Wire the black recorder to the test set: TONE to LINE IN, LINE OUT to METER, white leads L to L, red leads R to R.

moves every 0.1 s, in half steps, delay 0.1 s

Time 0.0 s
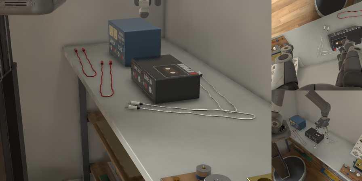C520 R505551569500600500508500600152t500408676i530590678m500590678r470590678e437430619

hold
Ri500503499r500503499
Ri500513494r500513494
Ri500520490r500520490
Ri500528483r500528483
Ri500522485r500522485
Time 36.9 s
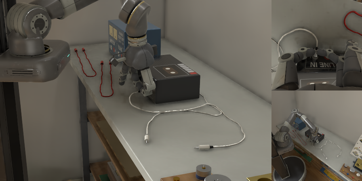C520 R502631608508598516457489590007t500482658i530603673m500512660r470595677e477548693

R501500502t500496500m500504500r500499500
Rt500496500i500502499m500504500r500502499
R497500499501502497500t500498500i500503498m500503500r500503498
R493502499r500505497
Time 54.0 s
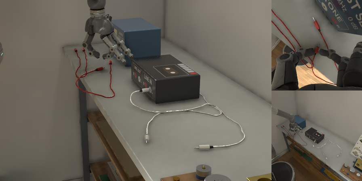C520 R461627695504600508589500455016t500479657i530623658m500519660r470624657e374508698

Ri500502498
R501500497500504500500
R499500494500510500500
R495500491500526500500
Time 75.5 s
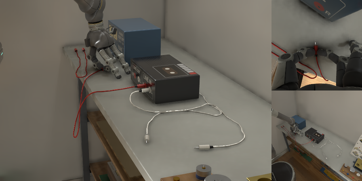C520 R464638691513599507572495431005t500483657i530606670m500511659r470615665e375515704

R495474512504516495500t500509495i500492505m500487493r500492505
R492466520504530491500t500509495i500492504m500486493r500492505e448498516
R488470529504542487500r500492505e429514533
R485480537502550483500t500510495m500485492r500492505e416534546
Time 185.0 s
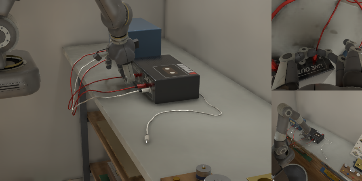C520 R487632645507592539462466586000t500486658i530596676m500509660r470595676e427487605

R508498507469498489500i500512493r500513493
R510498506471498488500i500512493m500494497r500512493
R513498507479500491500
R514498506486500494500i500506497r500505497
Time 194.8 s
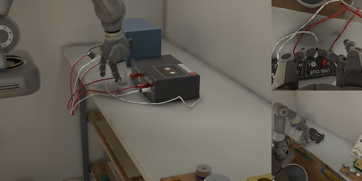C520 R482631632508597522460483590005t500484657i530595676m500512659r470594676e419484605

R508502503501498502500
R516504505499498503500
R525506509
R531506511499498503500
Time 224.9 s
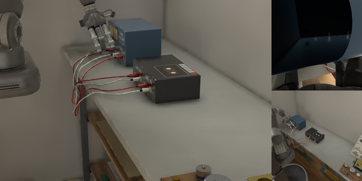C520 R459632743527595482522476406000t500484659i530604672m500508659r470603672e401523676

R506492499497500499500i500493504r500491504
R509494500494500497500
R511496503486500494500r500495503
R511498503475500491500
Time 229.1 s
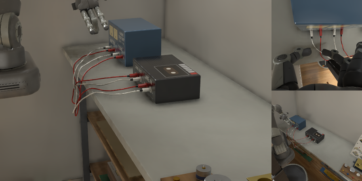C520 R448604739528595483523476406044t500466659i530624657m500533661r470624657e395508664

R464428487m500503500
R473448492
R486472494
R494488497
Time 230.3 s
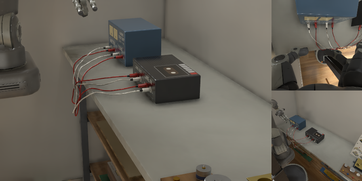C520 R442592737527594482522476406050t500462660i530624657m500536662r470625657e392503658

hold
hold
hold
hold
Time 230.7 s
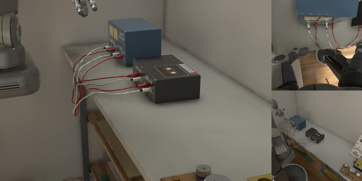C520 R442592737527594482522476406050t500462660i530624657m500536662r470625657e392503658

done
